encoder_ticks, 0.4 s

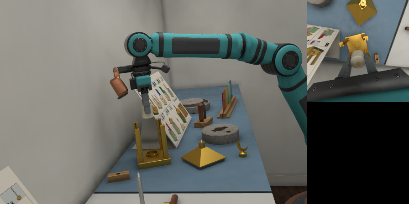R joints -48 20 61 0 99 6, 589 583 200, 0 0 -100, -67 74 0, 36. Camera -48 1392 445, 58 -78 -21, -81 -57 -13
1504,2278,2745,2048,3169,2113,36

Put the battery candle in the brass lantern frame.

1508,2275,2764,2047,3150,2105,31
